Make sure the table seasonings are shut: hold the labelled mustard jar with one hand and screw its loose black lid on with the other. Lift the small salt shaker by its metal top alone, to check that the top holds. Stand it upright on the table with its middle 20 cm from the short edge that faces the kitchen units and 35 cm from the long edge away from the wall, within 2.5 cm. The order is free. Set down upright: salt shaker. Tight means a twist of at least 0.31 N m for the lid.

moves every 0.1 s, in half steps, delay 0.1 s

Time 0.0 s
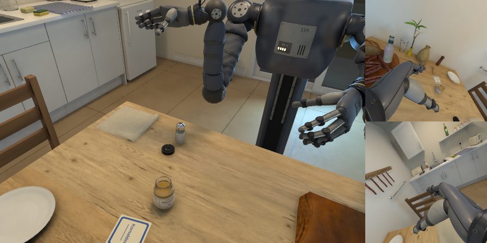C536 R476551456423535446439486578096t515488623i521606624m504606625r487607622l472604602e536618469 L574580369412543520522500598096t515512623i521394624m504394625r487393622l472396602e668622410

hold
R500506500 L500506500
R500520500e501520502 L500520500e501518502
R500536500e500536500 L500536500e500536500
R500542500e499542498 L500544500e499544498
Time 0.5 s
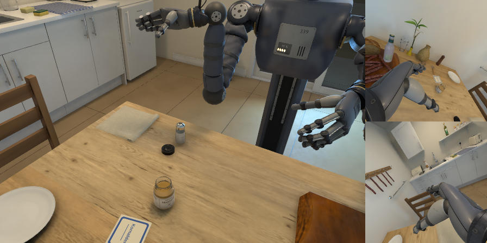C536 R476553456423535446439486578096t515488623i521606624m504606625r487607622l472604602e537620470 L574582369412543520522500598096t515512623i521394624m504394625r487393622l472396602e668623410

R500538500e497538495 L500538500e498540497
R500526500e497526495 L500524500e498528497
hold
hold
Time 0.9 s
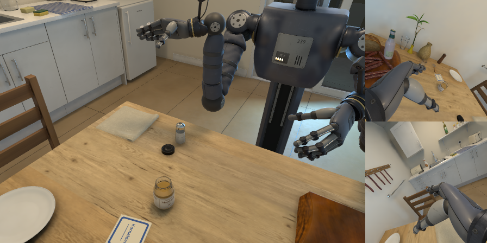C536 R476561455423536446439486578096t515488623i521606624m504606625r487607622l472604602e536628469 L574590369412543520522500598096t515512623i521394624m504394625r487393622l472396602e668632410

R501500502
hold
hold
R493512485507496496500
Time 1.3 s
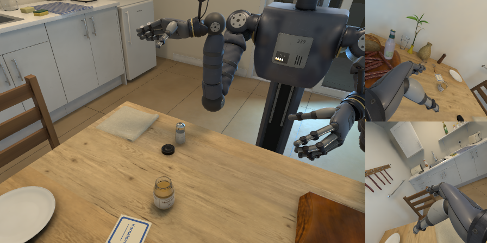C536 R476561456423535446439486578096t515488623i521606624m504606625r487607622l472604602e536628469 L574590369412543520522500598096t515512623i521394624m504394625r487393622l472396602e668632410

R487524471515490493500
R479538459521482489500
R477546451525478487500
R478550450525476487500
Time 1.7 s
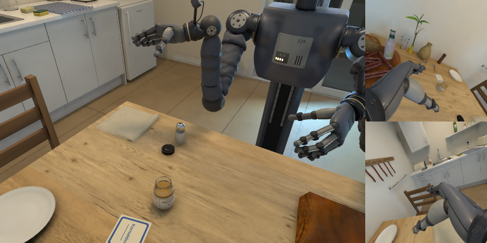C536 R474566450429544445433481572096t515488623i521606624m504606625r487607622l472604602e537629470 L574590369412543520522500598096t515512623i521394624m504394625r487393622l472396602e668632410

R482552452525474487500e493510516
R487552456525470487500
R490552461523470488500
R493552466520470487500e476510534
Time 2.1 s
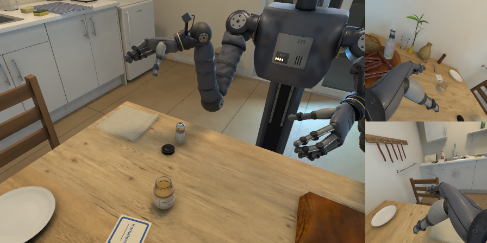C536 R470580438448563442416477550096t515488623i521606624m504606625r487607622l472604602e536631473 L574590369412543520522500598096t515512623i521394624m504394625r487393622l472396602e668632409

R498552471518468487500e456510554
R502554477516466488500e452510563
R508554483513466487500e458510561
R517554489513466487500e479514550
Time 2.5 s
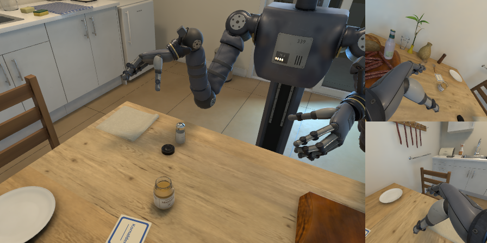C536 R471592432468575441405480525096t515488623i521606624m504606625r487607622l472604602e529633483 L574590369412543520522500598096t515512623i521394624m504394625r487393622l472396602e668632410

R524554497510464486500e504518540
R539554513508464486500
R556554529506464487500
R569554542504466488500e529534574
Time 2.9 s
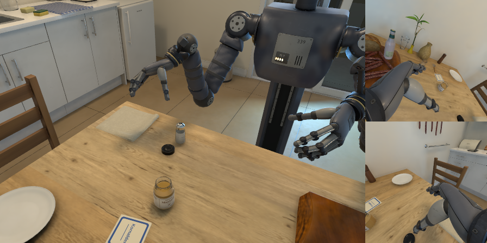C536 R479604433492581442401489499096t515488623i521606624m504606625r487607622l472604602e528637493 L574590369412543520522500598096t515512623i521394624m504394625r487393622l472396602e668632409

R574552551503466489500e526530592 L501500502
R568544549500470488500e535526579
R558536540500476488500e541520559
R540528522500482493500e527512544
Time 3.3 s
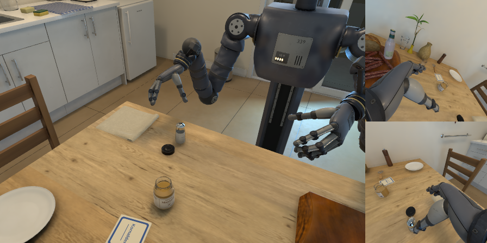C536 R493613442510582443403496478096t515488623i521606624m504606625r487607622l472604602e536644509 L574590369412543520522500598096t515512623i521394624m504394625r487393622l472396602e668632410

R522520510500488496500e511506533
Re502502518
R500502500499498498500
hold
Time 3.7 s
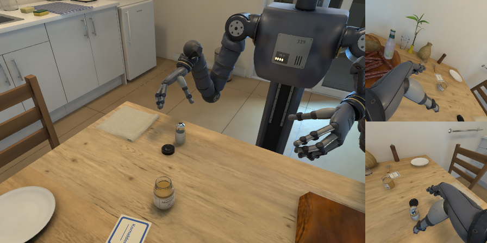C536 R499618445518581444405500468096t515488623i521606624m504606625r487607622l472604602e540646517 L574590369412543520522500598096t515512623i521394624m504394625r487393622l472396602e668632410

hold
hold
Ri499500500m500493500r500499500
Ri497500500m500467494r500480501l501492504
Ri495500500m501444473r501448487l503463506
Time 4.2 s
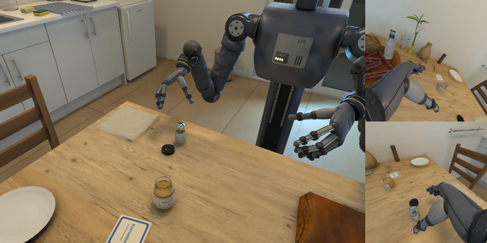C536 R499618445519581444405500468096t515488623i521606624m504602625r487606622l472604602e540646517 L574590369412543520522500598096t515512623i521394624m504394625r487393622l472396602e668632410

Ri495500500m502448456r502436457l507439486
Rm502470459r502456447l507444457
Rm501491477r502484459l505471452
Rm501498492r501498485l501495470
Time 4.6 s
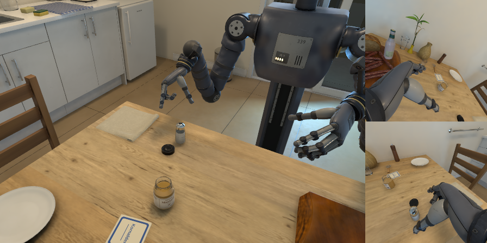C536 R499618445519581444405500468072t515488623i515605624m506545582r489540577l480539579e540646517 L574590369412543520522500598096t515512623i521394624m504394625r487393622l472396602e668632410

Rm500499495r500500498l500501492
Rr500500498l500500498
Rm500500497r500500498
Rr500500498
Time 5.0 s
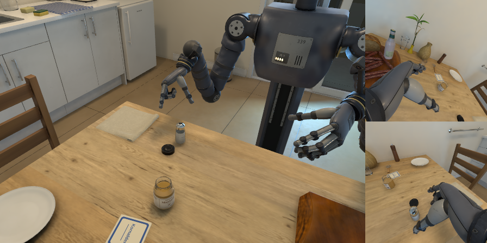C536 R499618445519581444405500468072t515488623i515605624m506543576r490540570l479539562e540646517 L574590369412543520522500598096t515512623i521394624m504394625r487393622l472396602e668632410

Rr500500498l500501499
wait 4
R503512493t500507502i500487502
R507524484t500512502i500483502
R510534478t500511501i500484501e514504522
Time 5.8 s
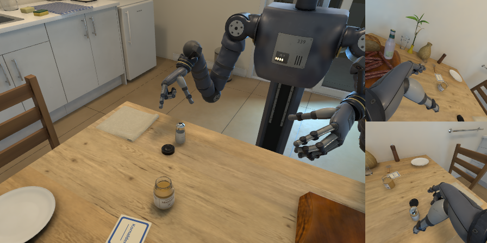C536 R499618445519581444405500468070t515489623i515603624m506544574r490540566l478539560e540646517 L574590369412543520522500598096t515512623i521394624m504394625r487393622l472396602e668632410

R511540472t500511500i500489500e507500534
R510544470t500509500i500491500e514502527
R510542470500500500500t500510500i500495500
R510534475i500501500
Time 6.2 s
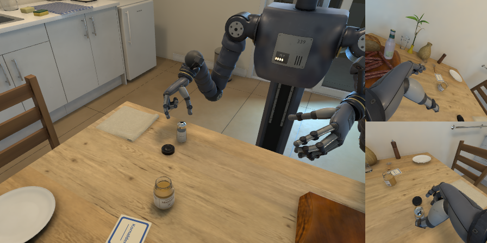C536 R501627439519581444405500468046t515503625i515584626m506544574r490540566l478539560e543647522 L574590369412543520522500598096t515512623i521394624m504394625r487393622l472396602e668632409

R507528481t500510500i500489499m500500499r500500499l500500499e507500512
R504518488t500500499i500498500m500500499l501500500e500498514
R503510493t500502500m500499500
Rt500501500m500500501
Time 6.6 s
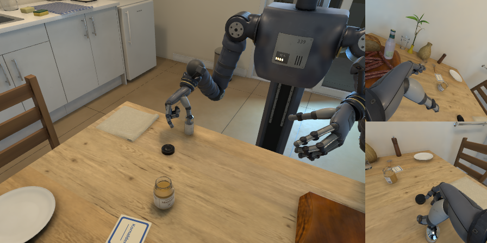C536 R503633435519581444405500468032t515513625i515576625m506544574r490540566l478539559e546647524 L574590369412543520522500598096t515512623i521394624m504394625r487393622l472396602e668632410

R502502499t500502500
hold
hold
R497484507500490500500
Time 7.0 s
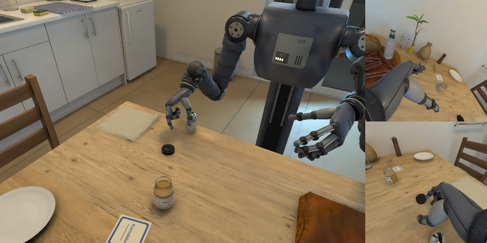C536 R503634434519581444405500468034t515513624i515580626m506544575r490540566l479539559e546647524 L574590369412543520522500598096t515512623i521394624m504394625r487393622l472396602e668632410

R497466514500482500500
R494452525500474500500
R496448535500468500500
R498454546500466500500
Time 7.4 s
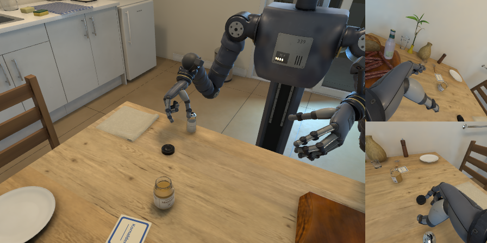C536 R502626438527581448411500454034t515513624i515580626m506544575r490540566l479539559e539645525 L574590369412543520522500598096t515512623i521394624m504394625r487393622l472396602e668632410

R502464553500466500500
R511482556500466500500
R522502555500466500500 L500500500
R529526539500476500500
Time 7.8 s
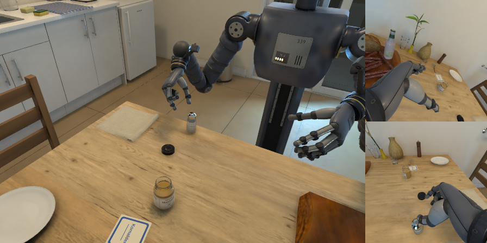C536 R504620448537581455423500436034t515513624i515580626m506544575r490540566l479539559e531641533 L574590369412543520522500598096t515512623i521394624m504394625r487393622l472396602e668632410

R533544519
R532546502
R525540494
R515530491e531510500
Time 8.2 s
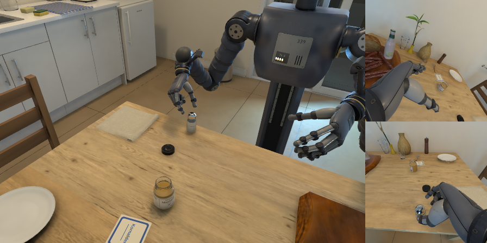C536 R511629454542581459430499428034t515513624i515580626m506544575r490540566l479539559e541643541 L574590369412543520522500598096t515512623i521394624m504394625r487393622l472396602e668632410

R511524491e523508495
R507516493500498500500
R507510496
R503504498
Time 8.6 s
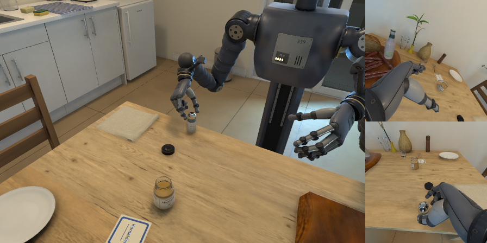C536 R513633452542581459431499428034t515513624i515580626m506544575r490540566l479539559e546644541 L574590369412543520522500598096t515512623i521394624m504394625r487393622l472396602e668632410

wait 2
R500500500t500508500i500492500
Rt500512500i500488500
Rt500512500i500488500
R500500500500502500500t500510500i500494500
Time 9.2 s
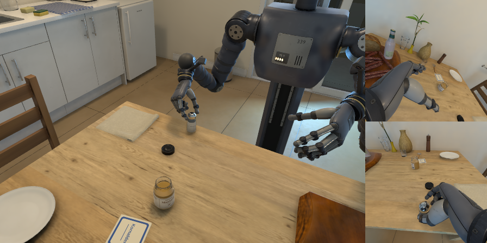C536 R513634452542581459431499428025t515519625i515574626m506544575r490540566l479539559e546644541 L574590369412543520522500598096t515512623i521394624m504394625r487393622l472396602e668632410

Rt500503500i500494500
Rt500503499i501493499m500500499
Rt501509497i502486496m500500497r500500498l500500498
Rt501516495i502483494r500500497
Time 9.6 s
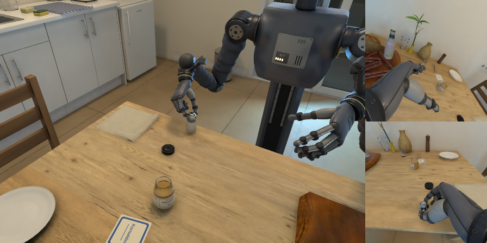C536 R513634452542581459430499428017t515524625i515569626m506544575r490540566l479539559e547644541 L574590369412543520522500598096t515512623i521394624m504394625r487393622l472396602e668632410

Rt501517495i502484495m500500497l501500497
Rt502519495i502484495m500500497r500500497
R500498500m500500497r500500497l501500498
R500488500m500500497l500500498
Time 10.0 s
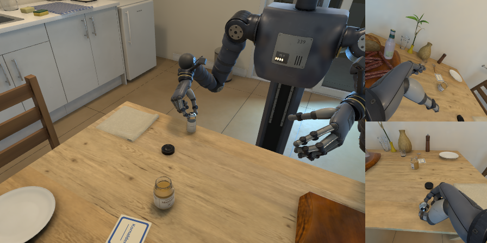C536 R513634452542581459430500428016t515524624i516566625m506544571r490540563l479539557e547644541 L574590369412543520522500598096t515512623i521394624m504394625r487393622l472396602e668632410

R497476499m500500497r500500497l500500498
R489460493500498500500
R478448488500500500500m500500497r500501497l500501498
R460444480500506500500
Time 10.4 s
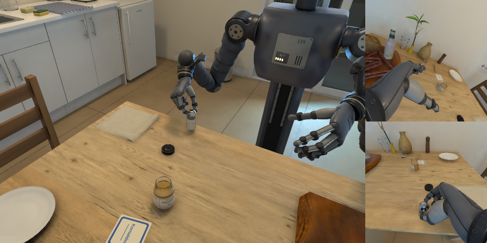C536 R513629451542581459431500428016t515524624i516566625m507544567r490540560l479539554e542644539 L574590369412543520522500598096t515512623i521394624m504394625r487393622l472396602e668632410

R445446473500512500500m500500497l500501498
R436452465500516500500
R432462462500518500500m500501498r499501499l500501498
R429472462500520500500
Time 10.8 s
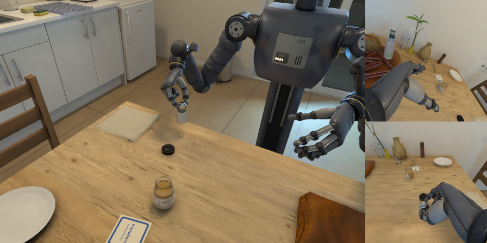C536 R502618445539581456425500433016t515524624i515566625m507544564r490540558l479541552e527640529 L574590369412543520522500598096t515512623i521394624m504394625r487393622l472396602e668632410

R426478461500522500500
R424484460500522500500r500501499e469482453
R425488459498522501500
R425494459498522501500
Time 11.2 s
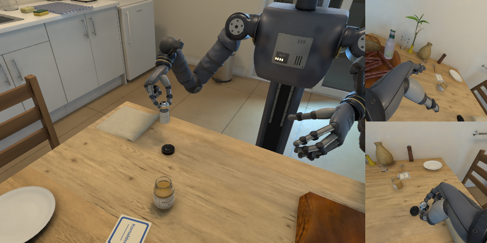C536 R485613437532581451416501445017t515524624i515566625m507545563r490541557l478541551e517635519 L574590369412543520522500598096t515512623i521394624m504394625r487393622l472396602e668632410

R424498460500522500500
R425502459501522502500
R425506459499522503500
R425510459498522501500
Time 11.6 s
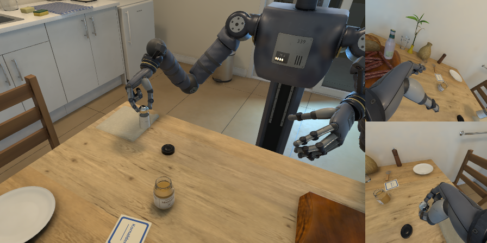C536 R471612429526581447410501457017t515524624i515566625m507545563r490542556l478541551e512631511 L574590369412543520522500598096t515512623i521394624m504394625r487393622l472396602e668632410

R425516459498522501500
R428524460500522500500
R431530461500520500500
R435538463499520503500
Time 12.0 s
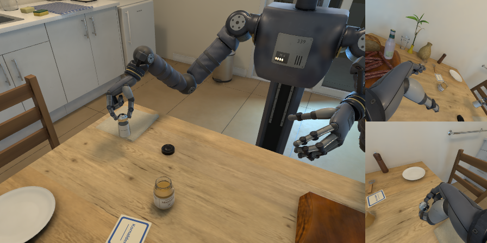C536 R452616419516581443403501474017t515524624i515566625m507545563r490542556l478541551e509627502 L574590369412543520522500598096t515512623i521394624m504394625r487393622l472396602e668632410

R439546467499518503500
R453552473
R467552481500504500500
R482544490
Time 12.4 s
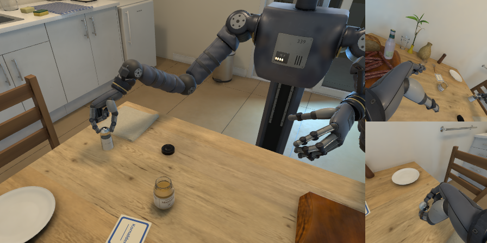C536 R439625412509581442401500485017t515524624i515566625m507545563r490542556l478541551e508624496 L574590369412543520522500598096t515512623i521394624m504394625r487393622l472396602e668632410

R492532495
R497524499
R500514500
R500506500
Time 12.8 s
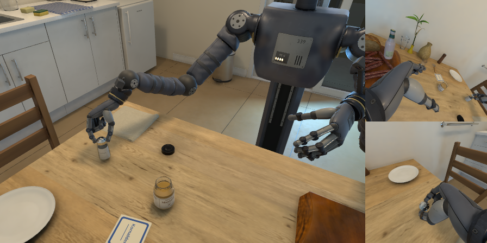C536 R436633410509581442401500486017t515524624i515566625m507545563r490542556l478541551e509625495 L574590369412543520522500598096t515512623i521394624m504394625r487393622l472396602e668632410

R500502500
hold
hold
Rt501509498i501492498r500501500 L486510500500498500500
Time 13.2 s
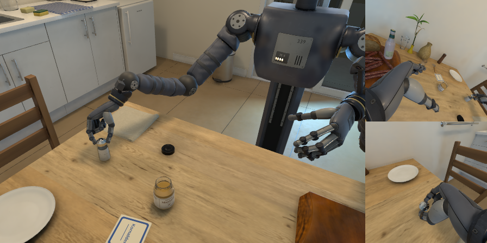C536 R436634410508581442401500486017t515524624i515566625m507545563r490542556l478541551e509625495 L574590369412543520522500598096t515512623i521394624m504394625r487393622l472396602e668632410

Rt499500500i500499500r500500499 L468520498501496502500
Rt500498500i500501500r500499500 L453532496499494503500
Rt500497500i500503500r500499500 L441538496499494503500
Rt500497500i500504500 L437540497500494504500
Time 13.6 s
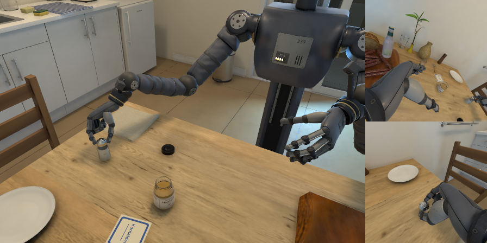C536 R436634410508581442401500486018t515523624i515567625m507545563r490542556l478541551e510625495 L570593368411543518520500598096t515512623i521394624m504394625r487393622l472396602e664634412

R501498502t500493500i500509500m500499503r500500502l500499501 L437540497500492504500
R501486506t500485500i500517500m500499506r500499503l500499503 L437540497500492504500e461512520
R502472515t500478500i500523500r500499507l501497504 L437540497501492502500e476500503
R509454525502496503500t500475500i500525500m500500506l501499506 L436538495501492502500e485492491
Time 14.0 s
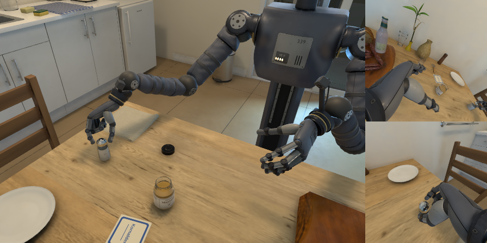C536 R436633410508581442401500486030t515515624i515577625m507544566r490541558l478541552e509625495 L555603367409540513515500599096t515512623i521394624m504394625r487393622l472396602e655637417

R522442531504492507500t500480498i500520498m500500505l500500504 L437538494500492504500e487488487
R543440532512478516500m500500505r500500502l500500503 L437540497500492504500e484488486
R562444528520464525500t500495499r500500502l500500502 L439542496499492503500e478488488
R576458521526456526500r500500502 L439540496499494503500e472488489
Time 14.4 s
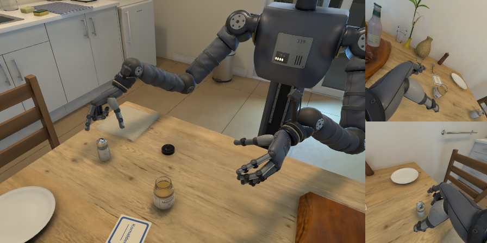C536 R441622417507584446403495478069t515490623i515604624m507544573r490540563l478540557e507624501 L541611366408538508509500600096t515512623i521394624m504394625r487393622l472396602e651635414

R587474514527454525500i500501500r500500502l500500502 L437542497500494504500e468488490
R594488507526452524500 L437542497500492504500e460490499
R595500502527452521500 L440542495501492502500e450496514
R595508498527450516500 L441544496501494502500e443500526
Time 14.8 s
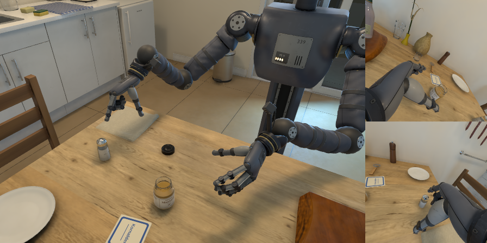C536 R459616421504594465417484446072t515488623i515606624m507544574r490540566l478539559e505624509 L527620365407535504504500600096t515512623i521394624m504394625r487393622l472396602e644632413

R594516496526450515500 L444546497501494502500e445500529
R591526495526450512500 L451544497e454496524
R587534493528450511500 L461538498e464492510
R573536492525456506500 L474530500e479492501
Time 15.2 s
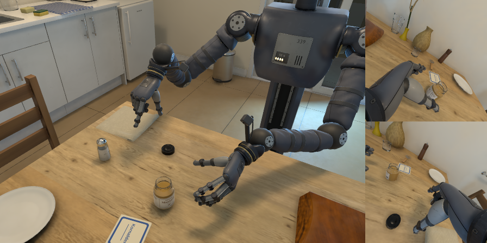C536 R479619421502599485444489418072t515488623i515606624m507544574r490540566l478539560e503622511 L515630364406534501501500600096t515512623i521394624m504394625r487393622l472396602e633632418

R557538493521464503500 L484520501e489492497
R536536494511480503500 L491510501
R520530497503492501500
R507518500
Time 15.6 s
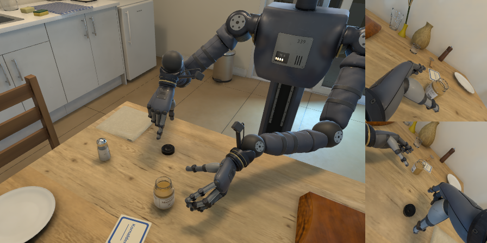C536 R491627420499600500467500406072t515488623i515606624m507544574r490540566l478539560e503622510 L510635364406534501500500600096t515512623i521394624m504394625r487393622l472396602e630630418

hold
L502500499
hold
hold
hold
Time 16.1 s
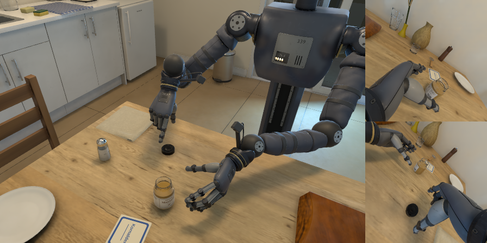C536 R492630420500600500468500405072t515488623i515606624m507544574r490540566l478539560e504623511 L511635364406534500500500600096t515512623i521394624m504394625r487393622l472396602e630630418

Rm500500501
Ri503500500m499501511
Ri506500501m498512533
Ri507500500m499541547
Ri506502500m500555540
Rm502550519
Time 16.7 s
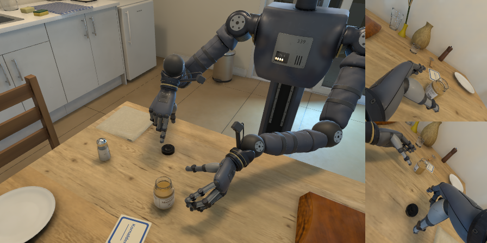C536 R492629420500600500468500405077t515488623i520605624m505554607r490540566l478539560e504623511 L511635364406535500500500600096t515512623i521394624m504394625r487393622l472396602e630630418

Rm502529503
Rm501512499
hold
R500506500t500508501i500489501m500491499 L493502500t500496501i500505501m500505500r500505500l500503502
